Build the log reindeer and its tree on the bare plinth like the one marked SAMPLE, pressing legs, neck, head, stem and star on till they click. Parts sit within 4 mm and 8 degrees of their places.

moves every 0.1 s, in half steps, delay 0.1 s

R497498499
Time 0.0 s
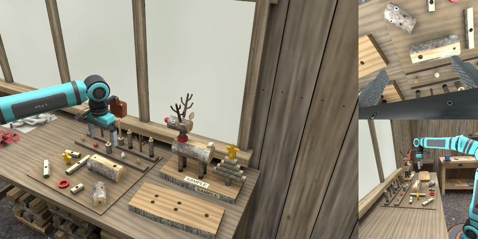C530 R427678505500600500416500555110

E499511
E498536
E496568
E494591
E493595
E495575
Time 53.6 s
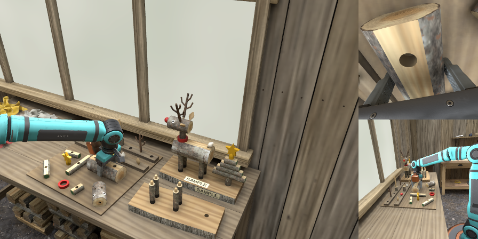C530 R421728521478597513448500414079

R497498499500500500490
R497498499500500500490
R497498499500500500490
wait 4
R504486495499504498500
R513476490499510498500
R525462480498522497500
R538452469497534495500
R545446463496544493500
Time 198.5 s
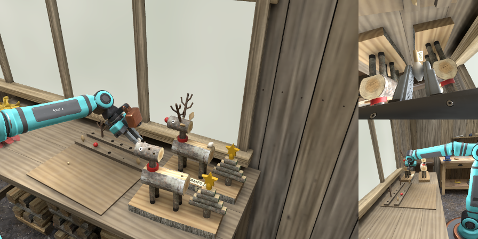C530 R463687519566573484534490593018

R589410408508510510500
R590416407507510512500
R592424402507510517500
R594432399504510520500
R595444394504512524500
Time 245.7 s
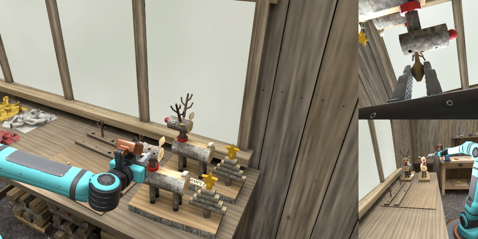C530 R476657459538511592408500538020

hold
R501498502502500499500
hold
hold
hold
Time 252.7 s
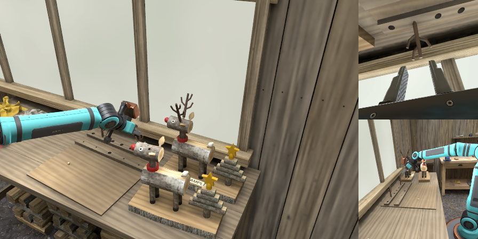C530 R453692546537571560414500552037

R517530525
R521538531
R524542535
R522542536
R519536531
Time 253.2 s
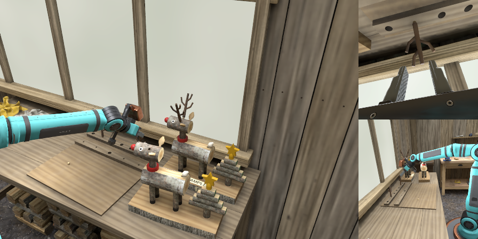C530 R457700552537571560415500552037

R513528525
R508516516
R502506508
hold
hold
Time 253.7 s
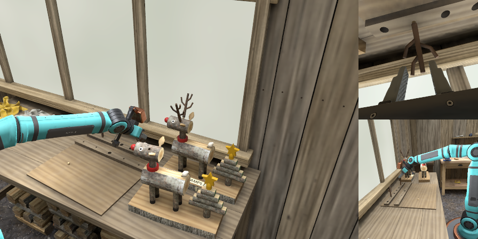C530 R459704555537571560415500552037

R499498498503500501463
hold
hold
R497498499500500500500
hold
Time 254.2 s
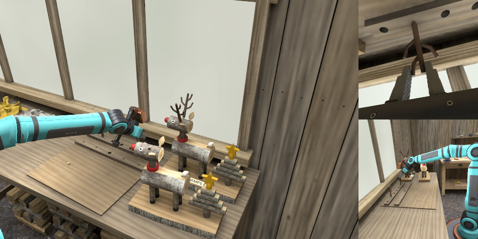C530 R460704555537570561415499552025

hold
hold
R499482498
R500464496
R503444486
R510432470498498501500
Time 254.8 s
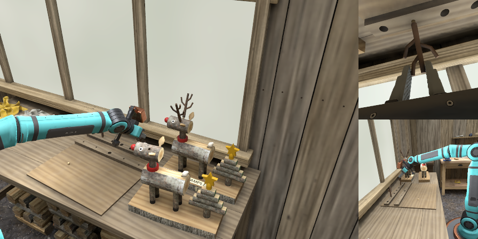C530 R460702555537570561415500552025

R520420448495496503500
R528408427493496504500
R534400414491494505500
R537394406490494506500
R541392404490494506500
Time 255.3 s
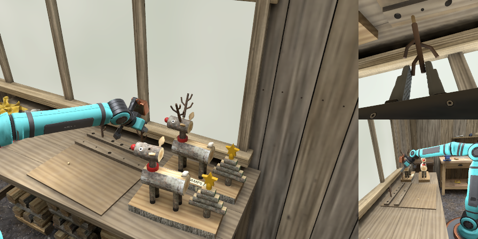C530 R464686544534573559413499550025

R542392404488494507500
R542394403486494508500
R541394404485492506500
R541396403483492507500
R541396402483492507500
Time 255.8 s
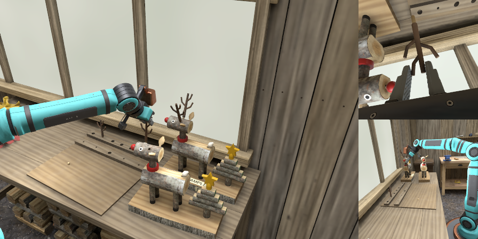C530 R472668528528579555412499547025

R540396399481494507500
R538398396479494508500
R538400395479494508500
R535402392478494506500
R530408395478494506500
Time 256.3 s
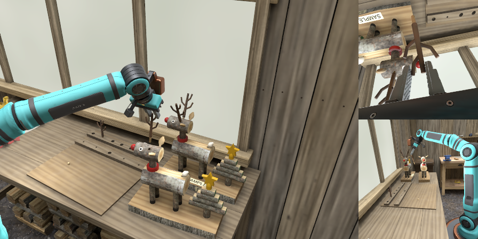C530 R480648509522586546409500542025

R525418401480494505500
R516440418485496505500
R508462440
R502480464494498502500
hold
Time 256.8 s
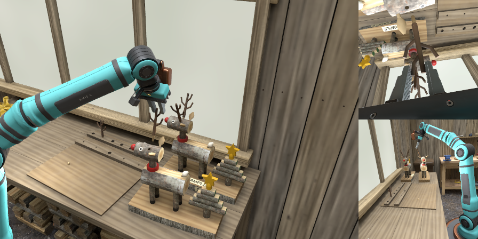C530 R485634491517591537408501539025

hold
hold
hold
hold
R497502497499502498500
R497506497497502499500
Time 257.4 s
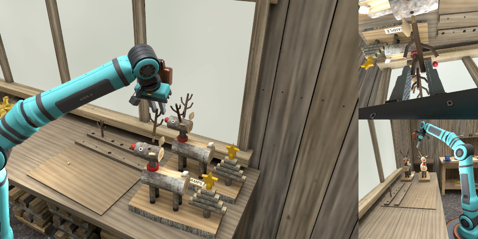C530 R485634489516592536408501539025

R496510495
R496510495498502501500
R495512493
R495510493
R495510493
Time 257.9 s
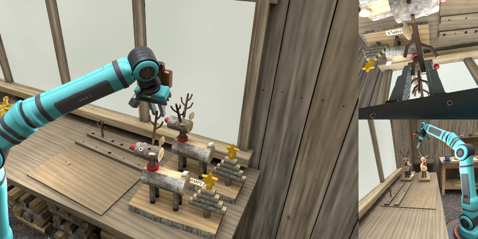C530 R485636488517592534408502540025

R495512493
R495512493
R495512493
R493510494
R493510494
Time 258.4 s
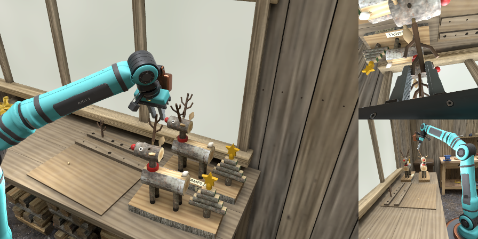C530 R485639487517592534408502540025

hold
R497502497
hold
hold
R497498499499500498514
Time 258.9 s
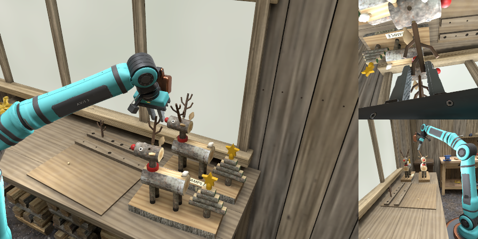C530 R484640487517592534408501540025

hold
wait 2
R497498499
hold
hold
R493484494
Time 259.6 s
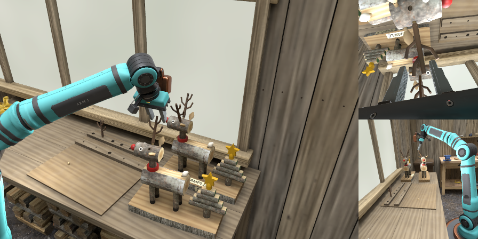C530 R485640487517592534408502540039

R491468489
R487444480
R481430478500502500500
R466444506499512503500
R448472545495526504500
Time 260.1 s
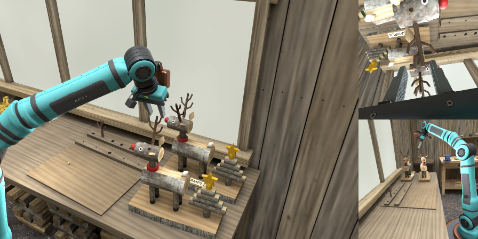C530 R483632484518592534409502541039

R432506582494538507500
R423528601495544507500
R420542607495546507500
R417550608495548508493
R418556608496548508500
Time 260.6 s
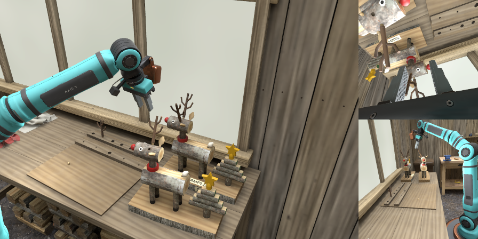C530 R469636502521595525423500564032

R415558608498548510500
R416562606498548510500
R415564604499550510500
R416566604498550509500
R416566602499550509500
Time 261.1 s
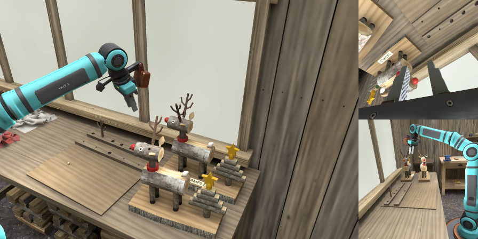C530 R456647520522596517445498584032

R416568604498548511500
R415570603501548512500
R417572601501548512500
R417572600502548511500
R417572601500548513500
